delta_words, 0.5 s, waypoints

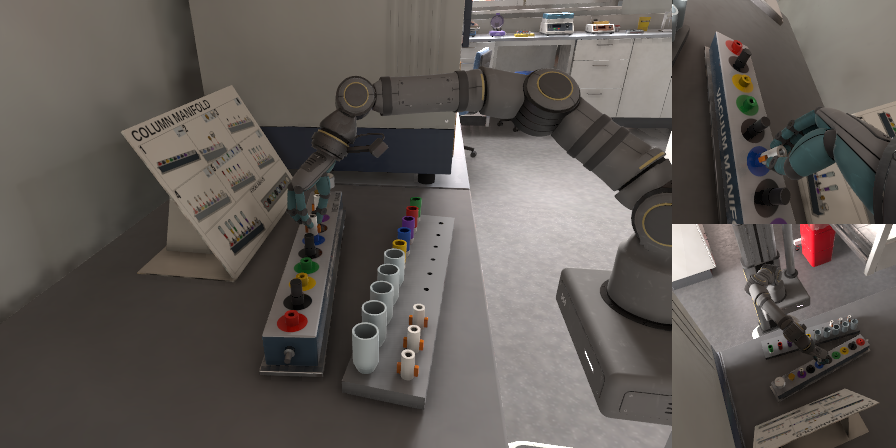R -56 333 692, -1 100 1, -82 0 -57, 8, tips 13 26 104, 21 46 105, 5 46 103. Base. Camera 431, -2 44 90, 100 4 0

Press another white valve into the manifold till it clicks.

R right 1 down 1 away 1 tipaway 0 open 3t500499500i500501500m500502501 B500500500
